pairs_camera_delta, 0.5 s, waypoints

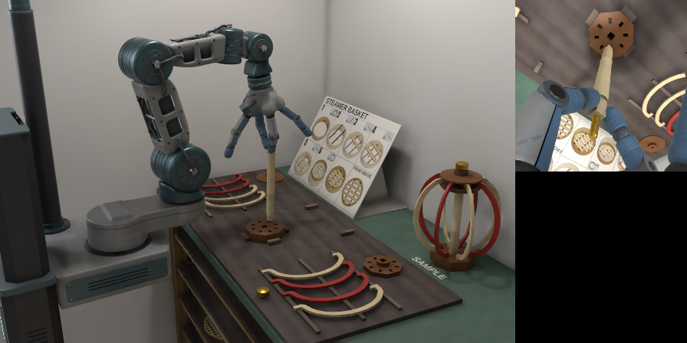R 30 -69 1607, 14 90 40, -33 -34 88, 11, tips 0 -14 157, 111 0 148, 0 15 157, -111 0 148. Base. Camera 753, -2 -94 -35

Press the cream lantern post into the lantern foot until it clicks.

position x=-16 y=+10 z=-19 rotation rx=-1.6 ry=-4.9 rz=-1.8 grip=-11 thumb thumb_x=+0 thumb_y=+3 thumb_z=-1 index index_x=+0 index_y=+0 index_z=+0 middle middle_x=+0 middle_y=-5 middle_z=-2 ring ring_x=+0 ring_y=+0 ring_z=+0 | base forward=+0 left=+0 turn_left=+0.0
